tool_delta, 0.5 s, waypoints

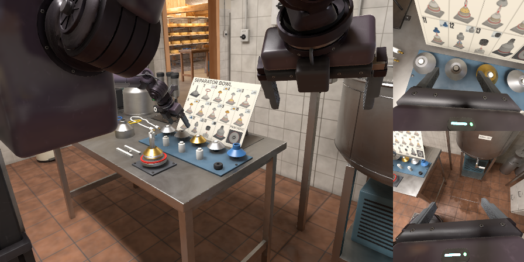R 169 96 379, 36 73 58, 89 -8 -45, 110. L -96 393 1207, 34 84 42, 78 0 -62, 93. Base. Camera 1250, -1 34 94, 100 4 0

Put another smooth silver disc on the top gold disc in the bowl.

R500500500 L513492525502501498500 B500500500
